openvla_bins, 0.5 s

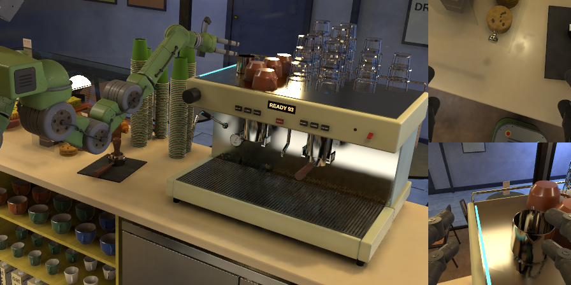R 41 -364 1993, 67 0 74, 71 29 -65, 91, tips 19 -53 147, 18 54 147, -18 54 147, -18 -54 147. L -690 -120 2071, 8 67 73, 96 15 -24, 126, tips 18 74 147, 18 -74 147, -18 -74 147, -18 74 147. Camera 901, 6 -94 -35

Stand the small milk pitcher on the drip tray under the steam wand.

150 146 126 124 162 143 163 127 133 128 128 121 128 128 120 128 128 135 128 128 128 128 128 128 128 255 128 128 128 128 128 128 128 128 128 128 128 128
